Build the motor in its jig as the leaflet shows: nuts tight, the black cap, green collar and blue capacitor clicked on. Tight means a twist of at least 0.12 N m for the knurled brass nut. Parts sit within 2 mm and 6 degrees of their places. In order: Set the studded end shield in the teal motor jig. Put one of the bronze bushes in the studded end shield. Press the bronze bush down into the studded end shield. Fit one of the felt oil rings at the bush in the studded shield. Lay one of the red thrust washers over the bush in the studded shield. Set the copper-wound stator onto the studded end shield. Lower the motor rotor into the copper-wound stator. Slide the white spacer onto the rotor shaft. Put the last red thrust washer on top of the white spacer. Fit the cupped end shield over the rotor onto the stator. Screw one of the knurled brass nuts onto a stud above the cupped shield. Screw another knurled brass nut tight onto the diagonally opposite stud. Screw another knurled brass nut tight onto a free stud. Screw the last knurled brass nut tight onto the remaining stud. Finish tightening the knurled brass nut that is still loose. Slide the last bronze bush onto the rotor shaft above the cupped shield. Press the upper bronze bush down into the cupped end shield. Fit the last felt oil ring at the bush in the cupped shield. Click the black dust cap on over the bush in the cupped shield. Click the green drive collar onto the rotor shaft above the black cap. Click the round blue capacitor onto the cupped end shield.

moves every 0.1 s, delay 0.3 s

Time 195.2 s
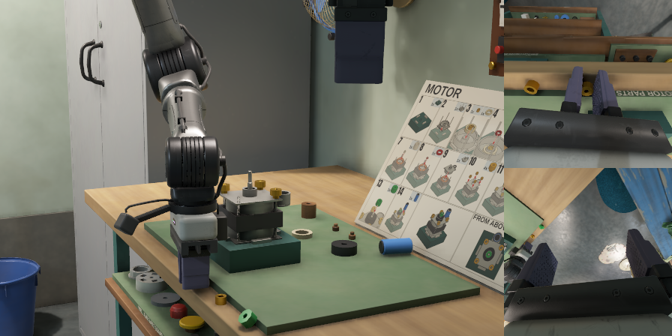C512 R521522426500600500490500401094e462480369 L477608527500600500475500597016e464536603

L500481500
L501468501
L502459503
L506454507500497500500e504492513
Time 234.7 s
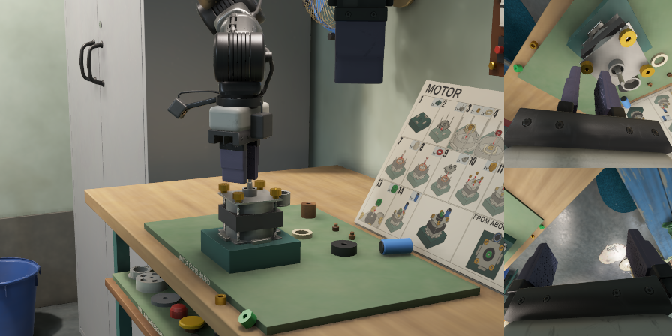C512 R521522426500600500490500401094e462480369 L494572543500600500543500590023e488511624

L503496501500453500500
L503495501500453500500
L504496501500452500500
L504496502500452500500
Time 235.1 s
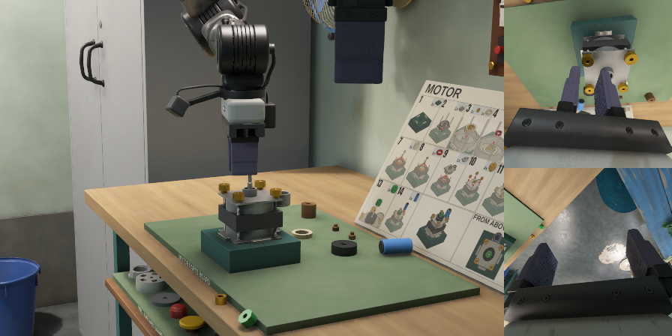C512 R521522426500600500490500401094e462480369 L495569544500600500477500597023e481516624

L504497502500452500500
L504497502500452500500
L505498502500453500500
L505498502500453500500e479515490
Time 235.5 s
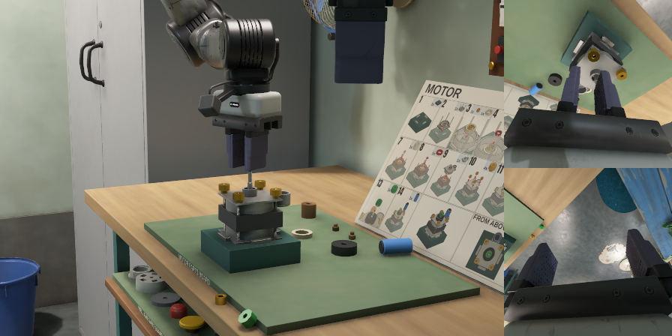C512 R521522426500600500490500401094e462480369 L496567545500600500419500559023e474521623

L505498502500453500500
L505498502500452500500
L506498502500452500500
L506499502500452500500
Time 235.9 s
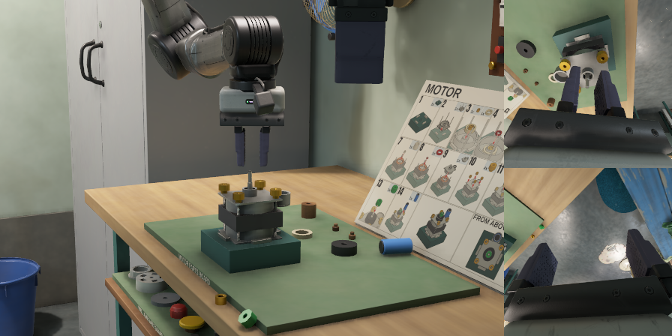C512 R521522426500600500490500401094e462480369 L499566545500600500401500485023e464528619

L505500502500453500500
L505500502500453500500
L505500502500453500500
L505500502500452500500
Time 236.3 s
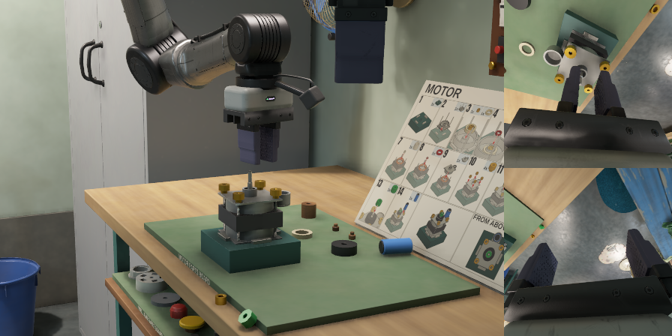C512 R521522426500600500490500401094e462480369 L501566546500600500434500425023e455534612

L505501502500452500500
L506502502500453500500
L505502502501453500500
L505503502501452500500
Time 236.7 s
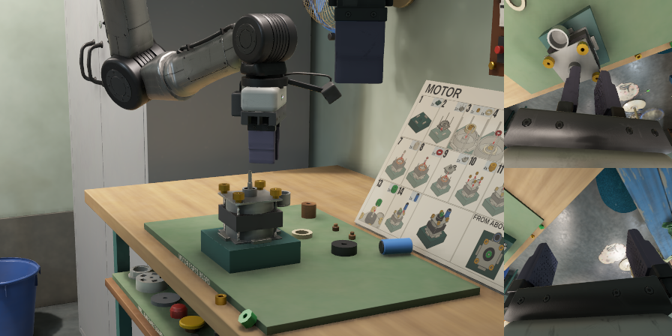C512 R521522426500600500490500401094e462480369 L503566547500600499498499400023e445540601

L504503501500452500500
L504504501500453500500
L503505501500453500500
L503505501501453500500
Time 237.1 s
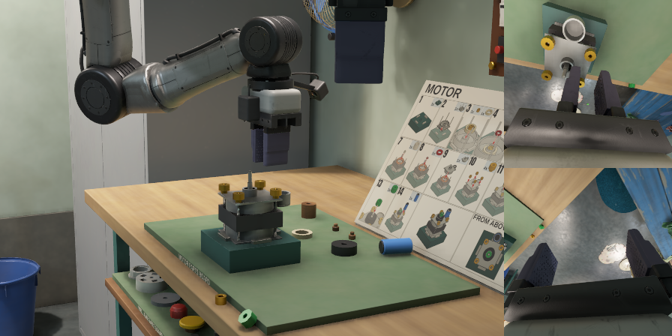C512 R521522426500600500490500401094e462480369 L505567548500600499563500422023e437544586

L503505501501453499500
L502505501501453499500
L501505501500453500500e491496457
L501506500500455500500e495496468
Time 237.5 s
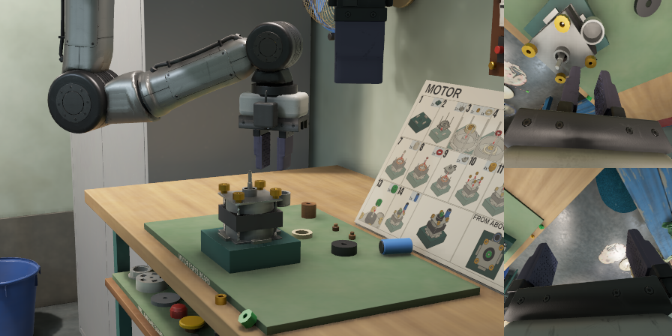C512 R521522426500600500490500401094e462480369 L507569549500600500598500481023e430545567

L502510500500469500500e497498489
L501512501501484500500e498499500
L501508501
L500503500500499500500
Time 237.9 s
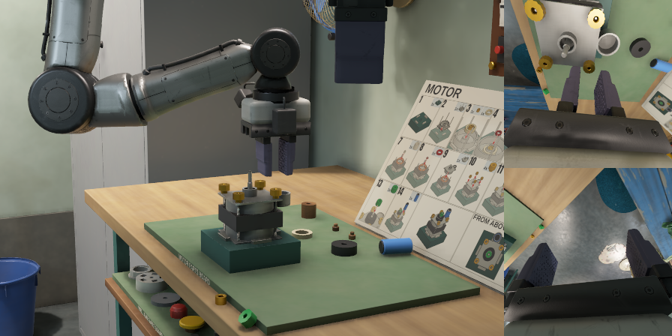C512 R521522426500600500490500401094e462480369 L507572549500600500593500537023e428544555

hold
hold
hold
hold
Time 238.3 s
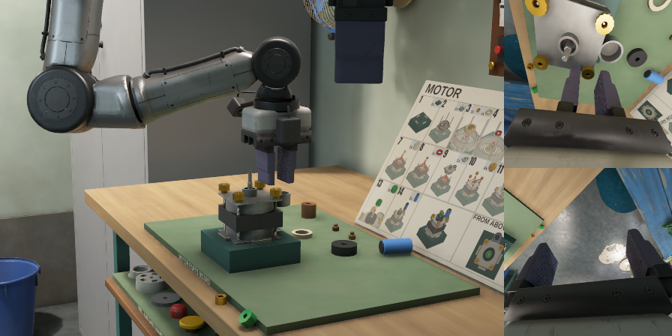C512 R521522426500600500490500401094e462480369 L507575549500600500589500545023e427544555

L500501500
L500506500
L500511499
L500512499
L500510500
L500506500
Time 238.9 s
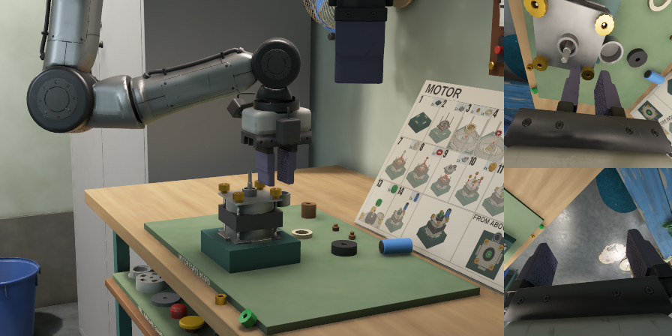C512 R521522426500600500490500401094e462480369 L507576549500600500590500544023e427544555

hold
L501500500
hold
hold
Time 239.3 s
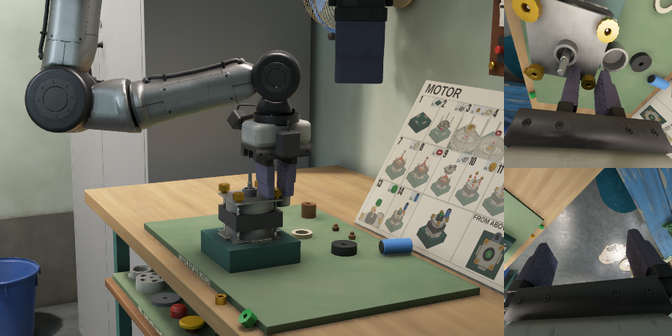C512 R521522426500600500490500401094e462480369 L507580549500600500590500544023e426543555

hold
L500500500500500499486
hold
L499500500500501500500
L500500500500504500500
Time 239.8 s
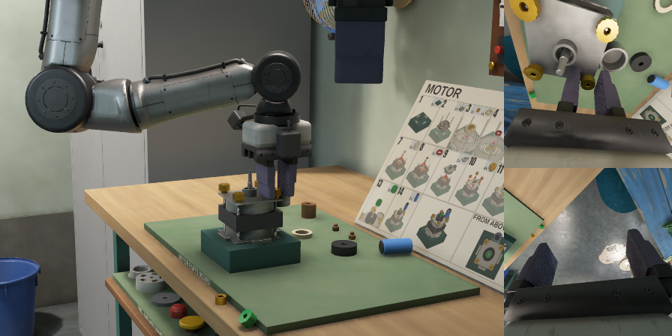C512 R521522426500600500490500401094e462480369 L507580549500600500590500544023e426543555

L500500500500523500500
L500500500500543500500e508505543
L500500501500554500500
L500500501500556500500
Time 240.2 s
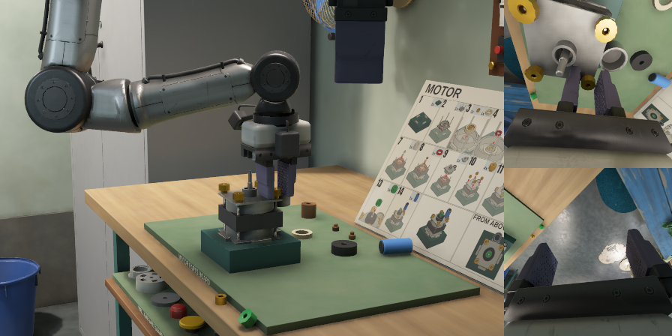C512 R521522426500600500490500401094e462480369 L507580549500600500595500532023e427544558

L500500500500557501500
L500500499500556501500e522496551
L500500499500556500500
L500500499500556500500
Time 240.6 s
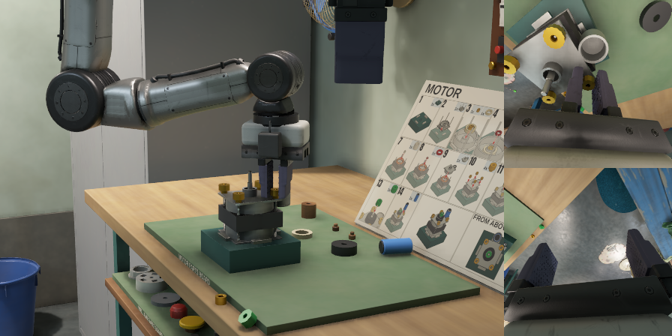C512 R521522426500600500490500401094e462480369 L507580549501600500593500463016e430545574

L500500499500556500500
L500500499500556500500
L500500499500556500500
L500500499500557500500
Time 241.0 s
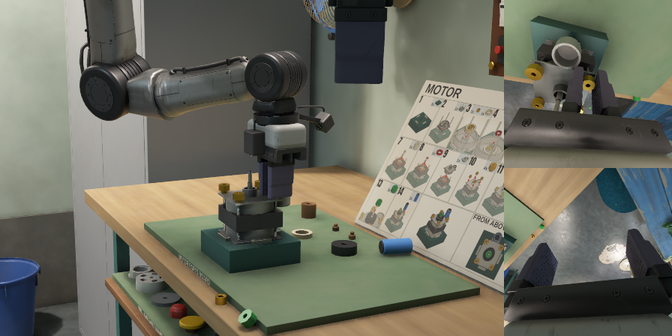C512 R521522426500600500490500401094e462480369 L507580549500600500537500407016e440542594

L500500499500556500500
L500500499500556500500
L500500499500556500500
L500500499500556500500
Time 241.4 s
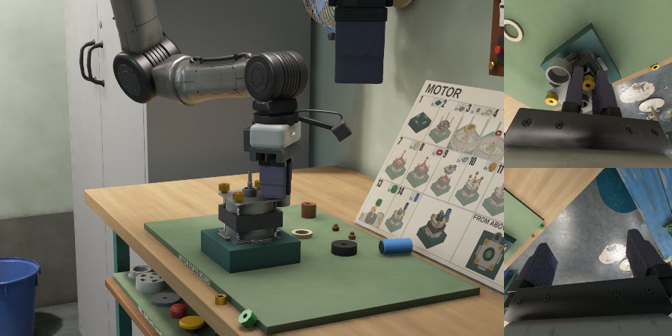C512 R521522426500600500490500401094e462480369 L507580549500600500456500410016e452536609

L500500499501556500500
L500500499501556500500
L500500499500556500500
L500500499500556500500
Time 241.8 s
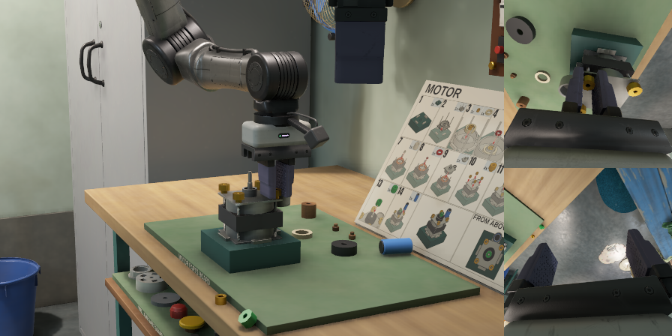C512 R521522426500600500490500401094e462480369 L507580549500600500402500481016e467527619

L500500499500556500500
L500500499500556500500
L500500499500556500500
L500500499500556500500
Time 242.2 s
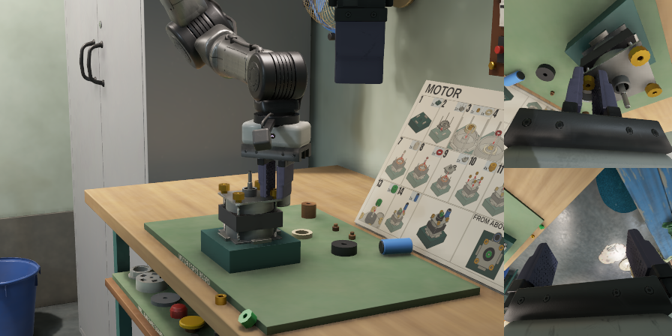C512 R521522426500600500490500401094e462480369 L507580549500600500419500558016e477520623

L500500499500556500500
L500500499500556500500
L500500499500556500500
L499500499500557500500
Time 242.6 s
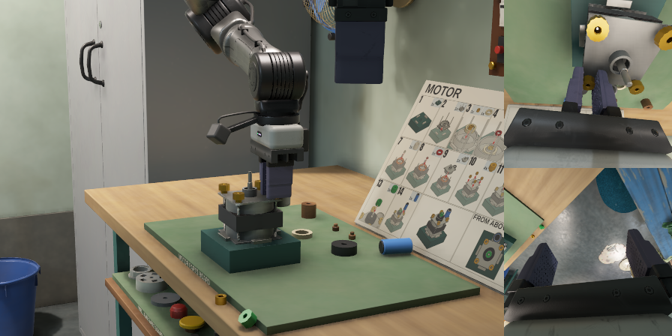C512 R521522426500600500490500401094e462480369 L507580549500600500487500599016e485513625

L499500499500557500500
L500500499500553500500
L500500499500534500500
L500500499500514500500
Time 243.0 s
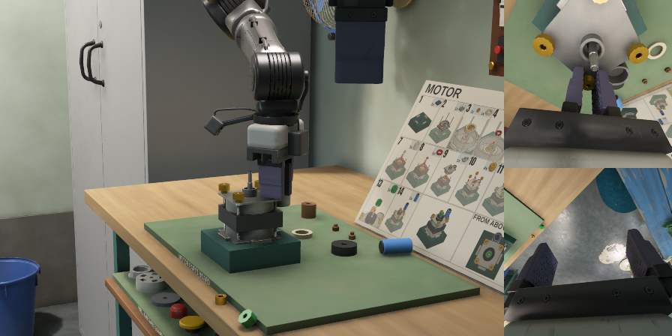C512 R521522426500600500490500401094e462480369 L507580549500600500555500583016e491508625

hold
hold
L499500500500500500512
hold
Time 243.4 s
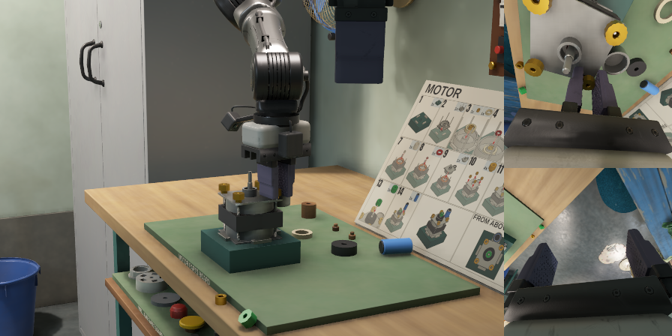C512 R521522426500600500490500401094e462480369 L508580549500600500584500555016e495505624

hold
hold
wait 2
L501499500
L500491499
